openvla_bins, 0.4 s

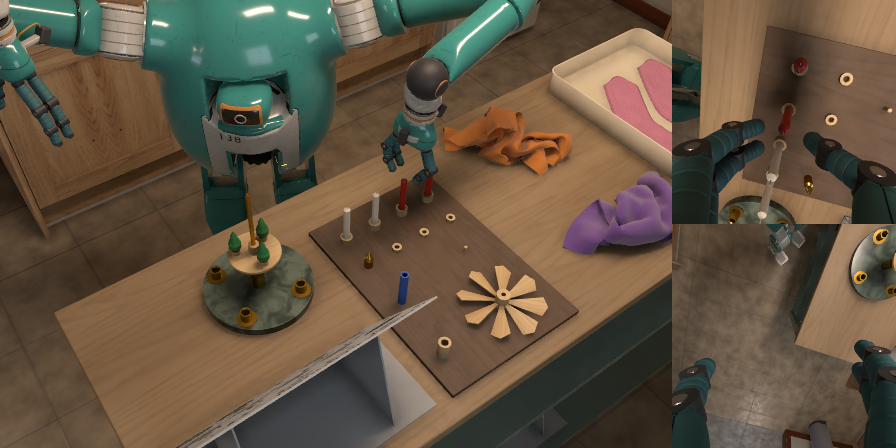R -493 -172 1156, 0 67 74, 84 41 -37, 126, tips 0 -75 146, 12 74 147, -12 74 147. L 139 -105 1413, -7 61 79, 70 59 -39, 36, tips 0 27 145, 12 -26 146, -12 -26 147. Base. Camera 1115, 0 -67 -74

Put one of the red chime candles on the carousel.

128 128 128 128 128 128 255 128 128 128 128 128 128 128 128 128 129 137 136 126 127 129 43 128 120 128 128 136 128 128 133 127 128 128 128
